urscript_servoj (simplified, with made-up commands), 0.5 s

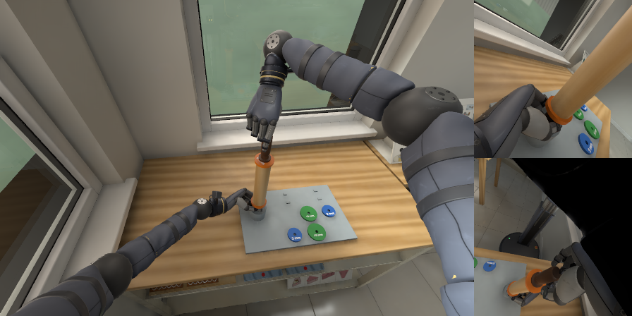R joints 97 18 -89 58 129 -113 -111, 531 -102 394, -1 1 -100, -94 33 1, 28, tips 15 17 124, 15 76 126, 6 44 74, -10 41 66, -21 39 60. L joints 34 11 -59 54 131 -32 -27, 528 -109 75, -32 -89 -32, -94 35 -1, 5, tips 16 -32 124, 16 -60 125, 7 -45 63, -10 -43 56, -22 -42 51. Torso joints 771. Base. Camera 132 -3 725, 71 -3 -70, -5 -100 0
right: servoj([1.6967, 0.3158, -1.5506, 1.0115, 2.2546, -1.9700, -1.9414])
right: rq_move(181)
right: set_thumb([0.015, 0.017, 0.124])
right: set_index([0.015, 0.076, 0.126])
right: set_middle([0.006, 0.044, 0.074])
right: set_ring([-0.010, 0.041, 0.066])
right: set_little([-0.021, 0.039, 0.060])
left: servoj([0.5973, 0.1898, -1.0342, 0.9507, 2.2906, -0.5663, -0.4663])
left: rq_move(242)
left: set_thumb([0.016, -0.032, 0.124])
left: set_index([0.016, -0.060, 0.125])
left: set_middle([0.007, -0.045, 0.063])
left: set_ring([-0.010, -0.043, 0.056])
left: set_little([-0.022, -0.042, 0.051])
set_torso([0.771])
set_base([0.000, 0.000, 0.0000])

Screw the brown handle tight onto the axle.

right: servoj([1.9704, 0.0940, -2.1441, 0.9686, 2.4304, -2.0071, -2.7722])
right: set_thumb([0.016, 0.017, 0.124])
right: set_middle([0.006, 0.043, 0.074])
right: set_little([-0.021, 0.039, 0.059])
left: servoj([0.5964, 0.1841, -1.0302, 0.9396, 2.2931, -0.5722, -0.4727])
left: rq_move(255)
left: set_thumb([0.016, -0.047, 0.120])
left: set_index([0.018, -0.047, 0.121])
left: set_ring([-0.010, -0.043, 0.057])
set_base([0.000, 0.000, -0.0001])
